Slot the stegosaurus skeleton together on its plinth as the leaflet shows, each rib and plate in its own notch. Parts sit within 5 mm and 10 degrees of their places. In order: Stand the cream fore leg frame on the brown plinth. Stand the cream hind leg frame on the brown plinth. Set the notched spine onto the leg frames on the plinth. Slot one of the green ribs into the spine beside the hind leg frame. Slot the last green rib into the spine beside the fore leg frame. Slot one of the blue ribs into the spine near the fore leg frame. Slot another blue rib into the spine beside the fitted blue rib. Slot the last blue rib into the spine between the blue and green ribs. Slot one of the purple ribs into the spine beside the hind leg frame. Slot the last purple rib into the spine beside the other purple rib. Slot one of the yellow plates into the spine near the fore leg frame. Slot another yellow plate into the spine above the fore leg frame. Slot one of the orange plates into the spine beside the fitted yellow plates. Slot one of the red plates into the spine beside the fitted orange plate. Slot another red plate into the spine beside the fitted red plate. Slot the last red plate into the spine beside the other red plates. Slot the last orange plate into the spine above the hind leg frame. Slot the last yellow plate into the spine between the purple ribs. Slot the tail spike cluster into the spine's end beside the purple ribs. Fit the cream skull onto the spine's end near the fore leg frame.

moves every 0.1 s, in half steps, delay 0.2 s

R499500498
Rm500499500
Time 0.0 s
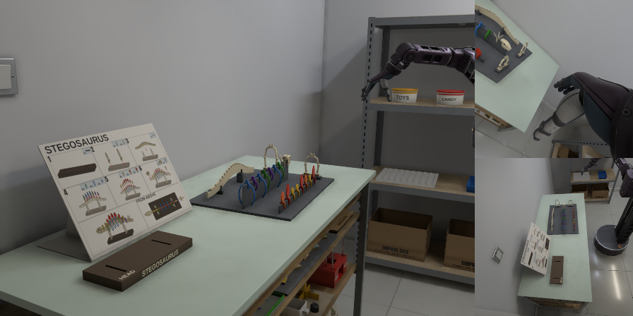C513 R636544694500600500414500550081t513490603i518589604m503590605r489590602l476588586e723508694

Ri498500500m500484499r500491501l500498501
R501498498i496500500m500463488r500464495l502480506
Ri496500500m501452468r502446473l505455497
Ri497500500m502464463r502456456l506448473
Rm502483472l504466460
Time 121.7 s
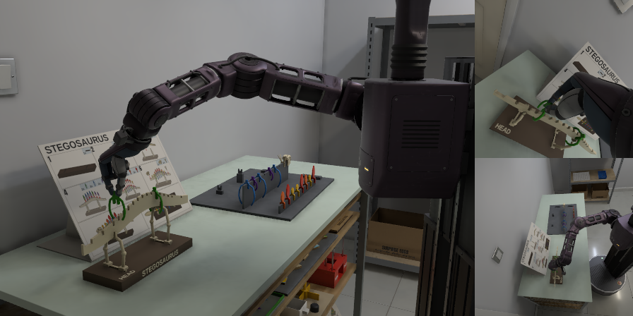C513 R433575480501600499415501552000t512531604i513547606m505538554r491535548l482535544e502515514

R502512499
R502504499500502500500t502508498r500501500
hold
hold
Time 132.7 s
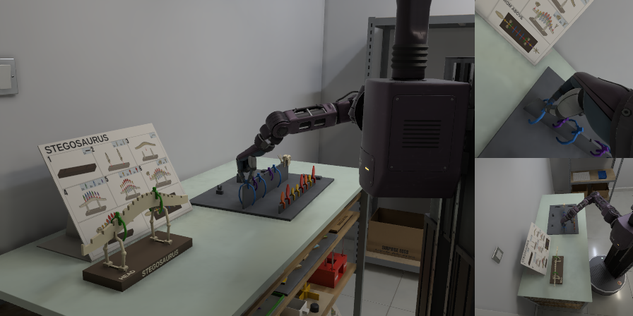C513 R506596587500600499411500545000t513531605i513548606m506536558r492534551l482534547e593541588

R499496498
R499492498
R501476498
R501454498m500501499r500501499l500501499
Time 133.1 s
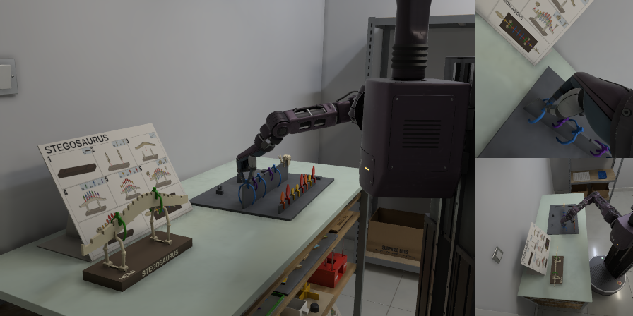C513 R506596587500600499411500545000t513531605i513548605m506537555r492534550l482534545e593541588

R495426496
R487404494
R470392489
R450396480
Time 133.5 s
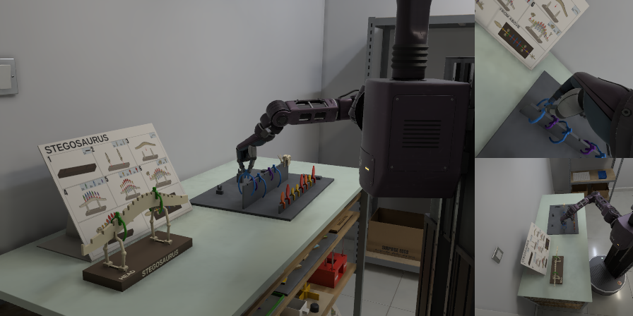C513 R506586587500600499411500545000t513531605i513548605m506537554r492535549l482534544e594541587

R430412470
R415424464502502501500
R408436457
R404446450
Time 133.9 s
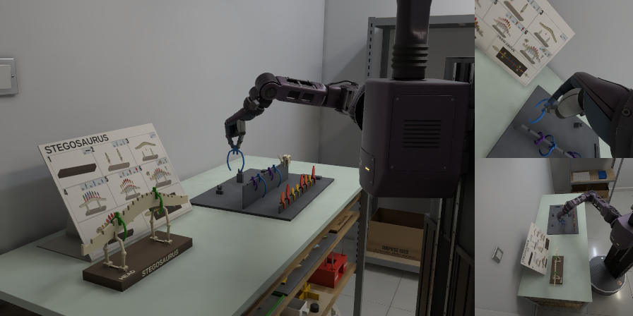C513 R493565582500600500411500546000t513531605i513548605m506538554r492535549l482535544e579533590

R402454443e397444481
R404462439499502502500
R407464434e402444464
R411470427e406434452
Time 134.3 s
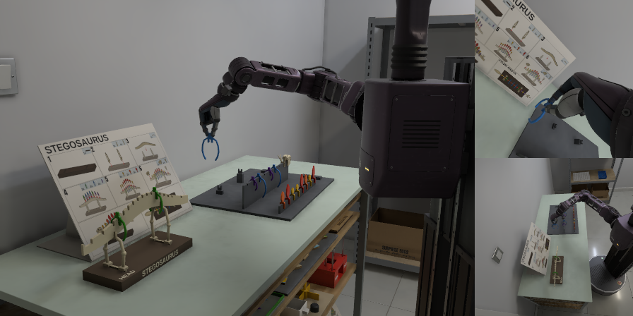C513 R474555572500600500411500546000t513531605i513548605m506538554r492535549l482535544e558522586

R415474422501502502500e411432443
R419476417
R425480410501504502500e416458433
R430484406e420460426
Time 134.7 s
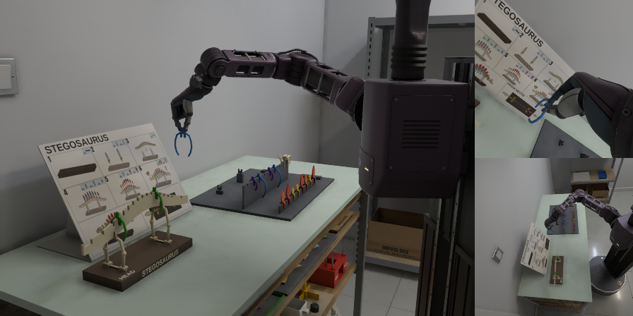C513 R459551560499600500412500548000t513531605i513548605m506538554r492535549l482535544e544512579

R439488400e428464422
R447492394499502502500
R455496388e440480417
R462500386501502502500e445478412
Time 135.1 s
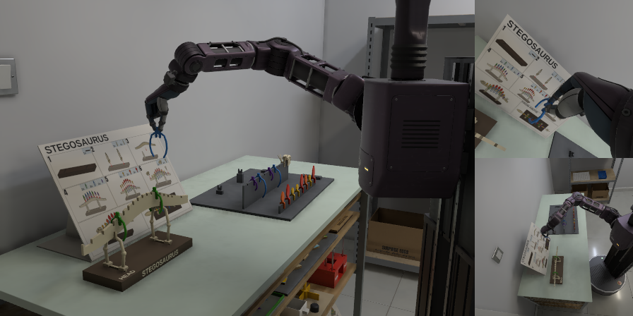C513 R444548538499600500413499549000t513531605i513548605m506538554r492535549l482535544e525503560

R471504382501502502500e452482412
R480510381e457492416
R489518384499502502500
R495526386e467500417
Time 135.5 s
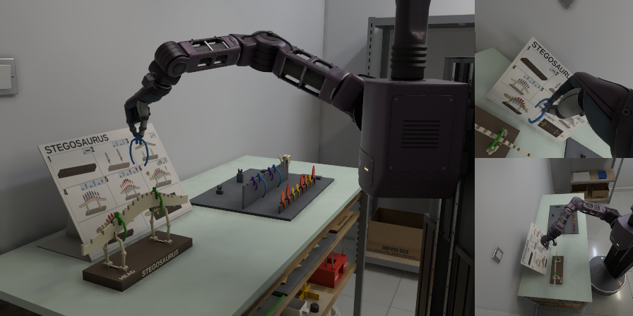C513 R437549516498600501414498551000t513531605i513548605m506538554r492535549l482535544e514500543

R500540389499502502500e472500414
R505554395e473512418
R507568416
R507576444
